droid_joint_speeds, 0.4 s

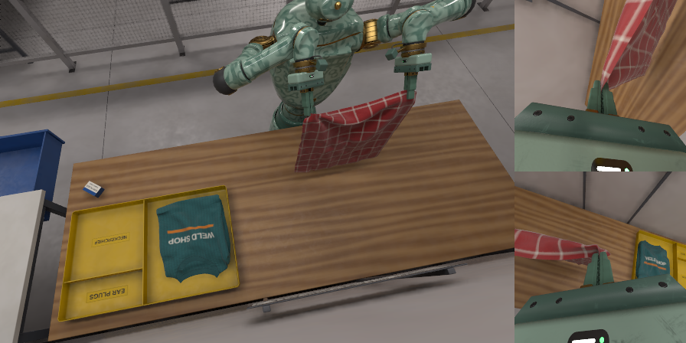R joints 120 38 -63 111 128 -136 -92, 508 -173 476, 70 0 -72, 36 -87 34, 2. L joints 152 41 -104 110 123 -95 6, 510 168 475, 69 -1 -72, -72 1 -69, 2. Torso joints 289. Base. Camera 991 -414 1137, -42 6 -91, 18 98 -3

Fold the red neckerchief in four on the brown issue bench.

[0.11, 0.13, -0.11, 0.23, 0.25, 0.02, 0.18, 1.00, 0.03, 0.12, 0.05, 0.26, 0.14, -0.12, 0.19, 1.00, 0.001, 0.000, 0.000, 0.000]
